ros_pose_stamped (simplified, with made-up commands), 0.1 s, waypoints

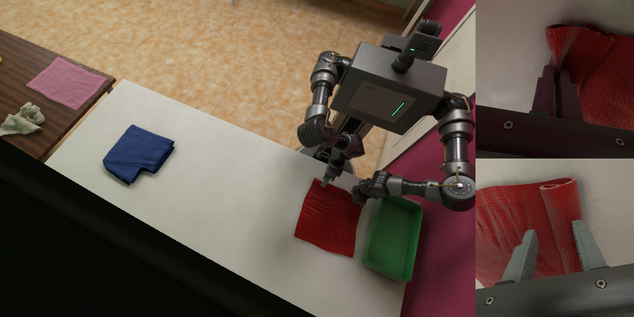R 409 -47 57, 33 0 -94, -94 0 -33, 40. L 399 117 31, -21 0 -98, 98 0 -21, 4. Base. Camera 1048 -227 1272, -41 -20 -89, -45 90 1
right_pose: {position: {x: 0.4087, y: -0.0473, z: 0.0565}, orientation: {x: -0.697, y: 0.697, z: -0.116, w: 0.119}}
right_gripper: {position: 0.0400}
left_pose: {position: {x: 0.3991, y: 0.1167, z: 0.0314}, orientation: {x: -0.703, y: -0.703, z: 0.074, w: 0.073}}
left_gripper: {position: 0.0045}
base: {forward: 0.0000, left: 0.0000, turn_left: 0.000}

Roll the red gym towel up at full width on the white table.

right_pose: {position: {x: 0.4035, y: -0.0481, z: 0.0585}, orientation: {x: -0.697, y: 0.697, z: -0.117, w: 0.119}}
right_gripper: {position: 0.0516}
left_pose: {position: {x: 0.3995, y: 0.1162, z: 0.0306}, orientation: {x: -0.703, y: -0.704, z: 0.072, w: 0.070}}
left_gripper: {position: 0.0020}
base: {forward: -0.0001, left: 0.0000, turn_left: 0.001}
